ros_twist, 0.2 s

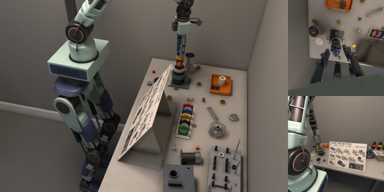R 474 237 220, 1 1 -100, 47 -88 0, 54. Base. Camera 697 -1123 1109, -22 71 -66, 95 30 0

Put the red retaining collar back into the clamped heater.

twist: {linear: {x: 0.000, y: 0.000, z: 0.066}, angular: {x: 0.00, y: -0.01, z: -0.03}}
gripper: {position: 0.054}
cmd_vel: {linear: {x: 0.000, y: 0.000}, angular: {z: 0.00}}
